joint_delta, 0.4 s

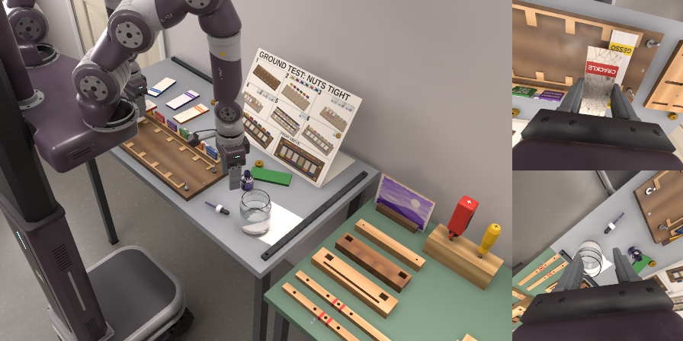R joints 51 37 9 131 -1 3 -25, 240 -409 1001, 0 0 -100, 42 91 0, 55. L joints -14 21 66 93 -4 1 18, 307 127 911, 0 0 -100, 0 100 0, 49. Torso joints 859. Base. Camera -353 -1056 1828, 54 50 -68, 70 -72 2

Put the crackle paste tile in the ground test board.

R499497506498501499499500 L408610470502545420548490 B500500500
